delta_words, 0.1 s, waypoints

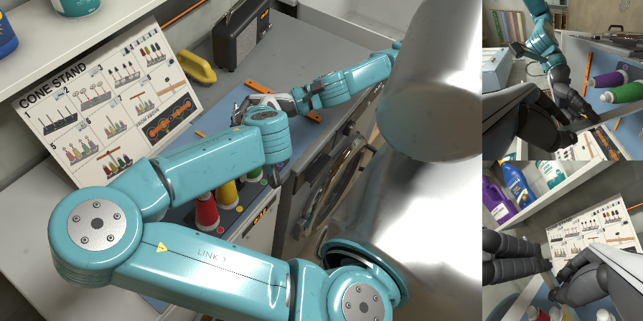R -4 641 560, -58 34 -74, -79 0 61, 3, tips 17 36 126, 21 55 125, 4 53 123. L -3 590 553, -58 68 46, -61 1 -79, 5, tips 16 -31 125, 16 -57 125, 7 -45 62. Base. Camera 859, 0 79 61, 100 0 0

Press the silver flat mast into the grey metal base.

R right 0 tipright 1 close 3t500532487i499490496m501484490 L up 1 away 1 tipaway 0 open 4t500503500i499497500m500500501 B500500500
